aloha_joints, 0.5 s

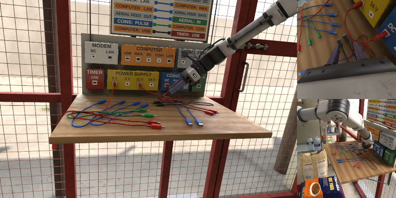R joints 84 106 -129 95 -8 30 -92, 717 -286 68, 56 44 -70, 63 -78 1, 44. Torso joints 683. Base. Camera 254 361 231, 65 -71 -26, -72 -69 7
[1.465, 1.847, -2.245, 1.651, -0.148, 0.520, -1.609, 0.40, 0.683, 0.000, 0.000, 0.000]

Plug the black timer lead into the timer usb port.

[1.402, 1.806, -2.249, 1.592, -0.168, 0.547, -1.619, 0.25, 0.683, 0.000, 0.000, 0.000]
